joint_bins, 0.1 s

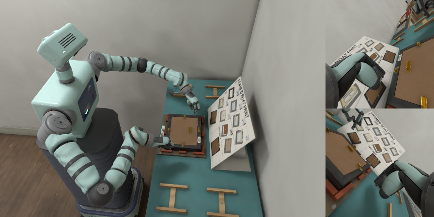R joints 57 51 -69 125 33 -89 109, 485 -97 88, 36 7 -93, 92 15 36, 0, tips 18 37 68, 15 40 104, 5 37 63. L joints 51 48 -41 85 95 -44 -11, 606 143 106, 25 -29 -92, -61 70 -39, 0, tips 18 -37 68, 14 -41 105, 5 -37 63. Torso joints 281. Base. Camera 573 -752 1017, -12 70 -70, 99 12 -4

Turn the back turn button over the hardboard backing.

123 121 134 134 144 89 151 0 128 128 128 128 128 128 128 128 128 136 107 136 89 158 106 85 0 128 128 128 128 128 128 128 128 128 128 128 128 128
